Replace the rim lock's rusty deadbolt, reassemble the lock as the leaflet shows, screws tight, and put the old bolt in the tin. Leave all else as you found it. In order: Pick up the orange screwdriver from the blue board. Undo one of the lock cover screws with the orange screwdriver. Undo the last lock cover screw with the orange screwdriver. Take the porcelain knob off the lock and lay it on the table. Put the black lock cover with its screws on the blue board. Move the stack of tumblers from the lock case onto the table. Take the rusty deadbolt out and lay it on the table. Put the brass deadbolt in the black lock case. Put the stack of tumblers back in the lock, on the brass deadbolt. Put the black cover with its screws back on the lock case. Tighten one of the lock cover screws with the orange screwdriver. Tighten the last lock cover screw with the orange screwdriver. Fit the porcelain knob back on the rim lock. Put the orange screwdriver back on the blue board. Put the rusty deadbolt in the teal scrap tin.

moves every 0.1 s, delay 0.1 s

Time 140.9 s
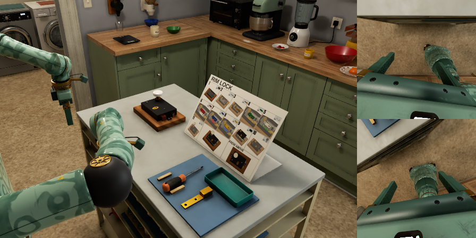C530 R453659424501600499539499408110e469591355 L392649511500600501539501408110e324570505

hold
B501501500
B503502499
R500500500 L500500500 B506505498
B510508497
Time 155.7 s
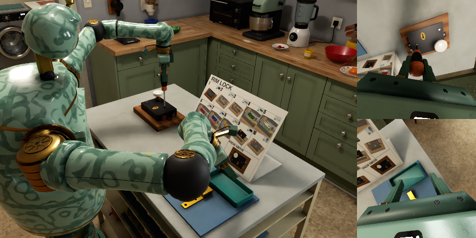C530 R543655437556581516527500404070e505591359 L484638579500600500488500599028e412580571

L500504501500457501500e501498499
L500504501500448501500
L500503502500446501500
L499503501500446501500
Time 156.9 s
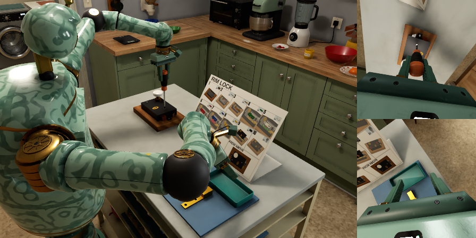C530 R543654437556581516527500404070e505590359 L484638580501600500438501421028e414566565

L498504501499446501500e505489493
L498504500500446502500e504498498
L498504500500446502500e501501500
L498504500499446501500e501500500
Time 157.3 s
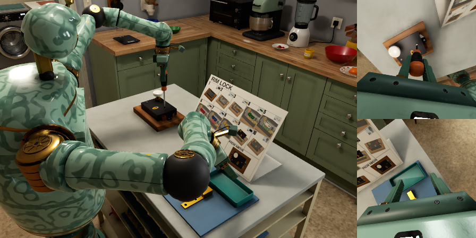C530 R543655437556581516527500404070e505590359 L483638580500600501515500401028e415564564

L498504500499446501500e500500500
L498504499500446501500e500502501
L498504499500446501500e500502501
L499504500499446501500e501499499
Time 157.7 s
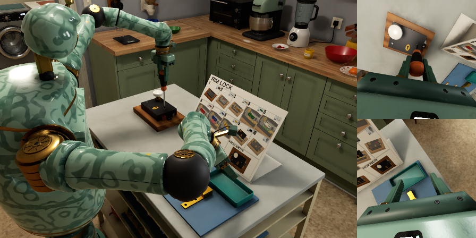C530 R543655437556581516527500404070e505591359 L483638580501600501582500443028e415563563

L499504500499446501500e502500500
L499504499500446501500e501502501
L499504499500449501500e500502501
L499504500499468501500e500504502
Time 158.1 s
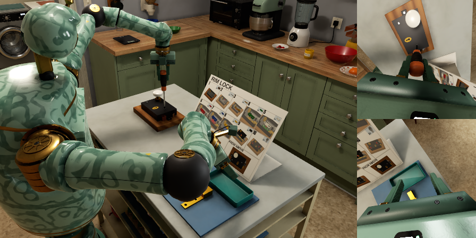C530 R543655437556581516527500404070e505590359 L483638579500600501598500519028e415563563

Le500504502
hold
hold
L499500500500504500500
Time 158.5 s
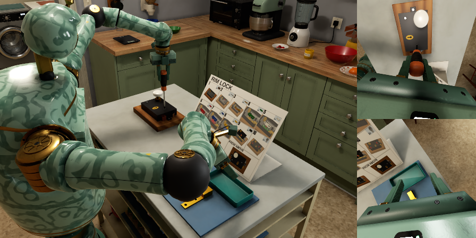C530 R543654437556581516527500404070e505590359 L483638579500600500596499529028e415563563

L499497501500511500500
L499496501500529500500
L499498501500547500500
L500499501500555500500
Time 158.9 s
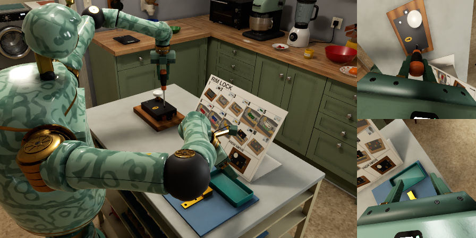C530 R543654437556581516527500404070e505590359 L483637580500600500599500486028e414567566

L500500501500556500500
L500500500500556499500
L500499500500556499500
L500499500500557500500e499515506
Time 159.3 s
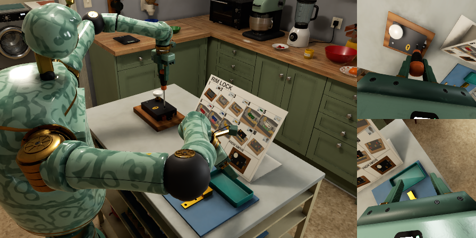C530 R543654437556581516527500404070e505590359 L483637580500600500554500416028e412572568

L501499501500556500500
L501500500500556500500
L501500500500556499500
L500499499500557499500
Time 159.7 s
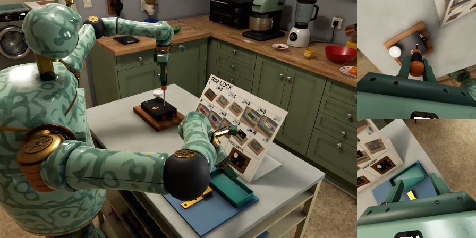C530 R543655437556581516527500404070e505590359 L484637580500600500471500404028e412578570

L500499499500556500500e500510503
L500500499500556500500
L501500499500556499500
L500499499500556499500
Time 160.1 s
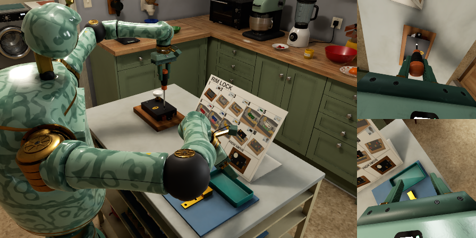C530 R543655437556581516527500404070e505590359 L484638580500600500409500459028e412581571

L500499499500556499500
L500500499500556499500e500500500
L499499499500556500500
L499499498500557500500
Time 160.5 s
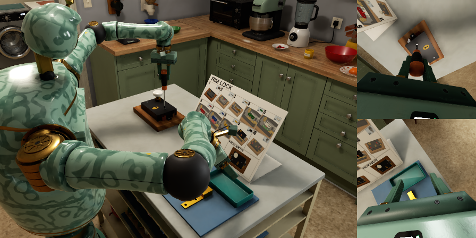C530 R543655437556581516527500404070e505590359 L484637580500600500409500543028e412582572

L499499498500557499500e499502501
L499500499500557499500e499499500
L499500499500552499500
L499502499500532500500
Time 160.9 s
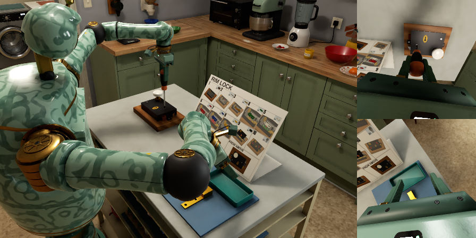C530 R543655437556581516527500404070e505591359 L484638579500600500472500596028e412583572

L499504500500507500500
L500503500500477500500
L500502501500454501500
L500502501500444501500
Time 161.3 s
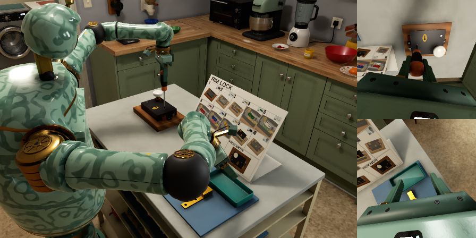C530 R543654437556581516527500404070e505590359 L484638579500600500448500585028e412582571

L500502501500442501500
L500502501500442501500
L499503501500442501500e501491497
L499503501500442501500e500494498
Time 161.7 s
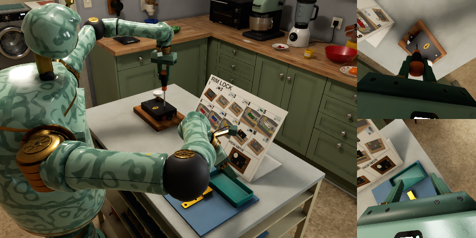C530 R543654437556581516527500404070e505590359 L484638580500600500401500515028e413577570

L499503501500441501500
L499503501500441501500e501493497
L499503501500442501500
L499503501500442501500
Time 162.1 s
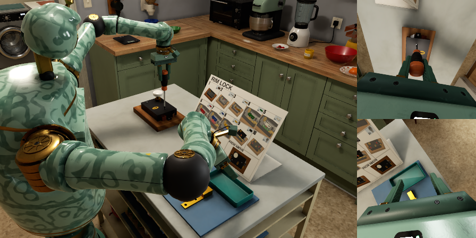C530 R543655437556581516527500404070e505590359 L484638580500600500425500434028e413573569

L498503501500441500500
L498503501500441500500
L499503501500441501500
L499503500500442501500
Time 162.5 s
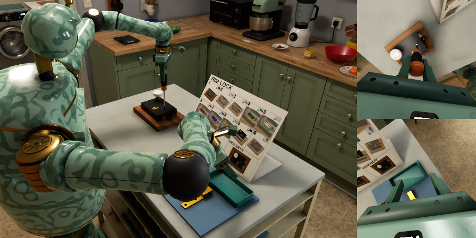C530 R543654437556581516527500404070e505590359 L483638580500600500503500400028e415566565

L499503500500442501500e504489493
L498503500500441501500e501498499
L498503500500442501500e499501501
L498503500500442501500e500500500
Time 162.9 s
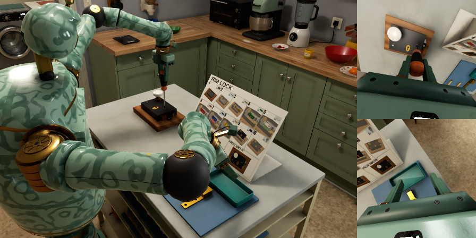C530 R543654437556581516527500404070e505590359 L483638580500600500579500438028e415564564

L499503500500442501500e500501500
L499503499500441501500e501501500
L499503499500445501500e501499499
L499503500500466501500
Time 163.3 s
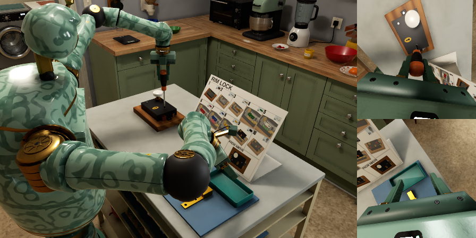C530 R543655437556581516527500404070e505591359 L483638579500600500598500519028e415563563

hold
L499503500500497500500
hold
hold
